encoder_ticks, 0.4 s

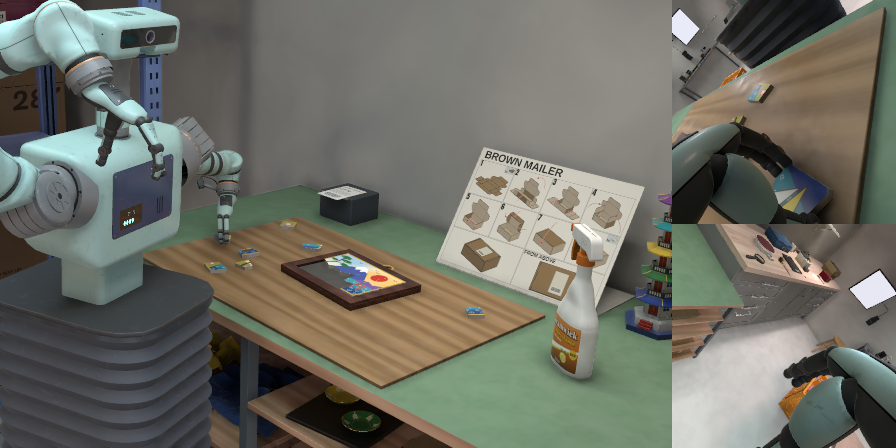R joints 28 133 3 96 154 -89 42, 361 -391 536, 0 0 -100, 100 0 0, 81, tips 13 -10 103, 18 89 104, 3 90 105. L joints -50 50 50 43 149 -132 -98, -149 645 23, 0 0 -100, -54 84 -1, 46, tips 13 -9 104, 18 -68 105, 3 -69 105. Torso joints 316. Base. Camera 1137 -1366 874, -40 86 -32, 90 44 5
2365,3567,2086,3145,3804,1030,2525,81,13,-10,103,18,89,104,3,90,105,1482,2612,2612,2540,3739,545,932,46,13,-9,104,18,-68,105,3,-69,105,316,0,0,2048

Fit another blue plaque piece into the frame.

2365,3567,2086,3145,3804,1030,2525,81,13,-10,103,18,89,104,3,90,105,1481,2611,2612,2543,3736,547,932,28,14,-21,103,18,-60,104,3,-64,104,316,0,0,2048
